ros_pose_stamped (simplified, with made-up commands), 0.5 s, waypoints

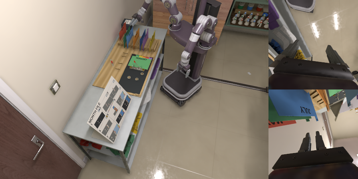R 362 -517 230, 95 19 -25, -16 98 15, 20. L 403 228 113, 0 0 -100, 0 100 0, 94. Base. Camera 1416 864 1482, -34 -47 -81, -75 65 -6
right_pose: {position: {x: 0.3616, y: -0.5169, z: 0.2302}, orientation: {x: -0.021, y: 0.790, z: 0.108, w: 0.603}}
right_gripper: {position: 0.0200}
left_pose: {position: {x: 0.4028, y: 0.2281, z: 0.1135}, orientation: {x: 0.000, y: -1.000, z: 0.000, w: 0.001}}
left_gripper: {position: 0.0940}
base: {forward: 0.0000, left: 0.0000, turn_left: 0.000}

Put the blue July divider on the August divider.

right_pose: {position: {x: 0.2948, y: -0.5751, z: 0.1416}, orientation: {x: -0.192, y: 0.792, z: 0.126, w: 0.566}}
left_pose: {position: {x: 0.4029, y: 0.2287, z: 0.1133}, orientation: {x: 0.000, y: -1.000, z: -0.001, w: 0.001}}
base: {forward: 0.0002, left: 0.0001, turn_left: 0.000}
